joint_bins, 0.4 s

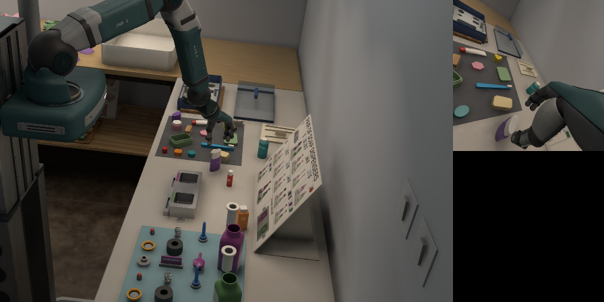R joints -44 64 99 -20 4, 467 414 125, -2 4 -100, 76 65 1, 56, tips 15 11 125, 21 82 125, 5 83 125. Torso joints 838. Base. Camera 499 -1186 1026, 0 86 -51, 99 6 10

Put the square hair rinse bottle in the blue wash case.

128 128 128 128 128 171 128 114 128 124 143 128 128 103 106 128 128 128 128
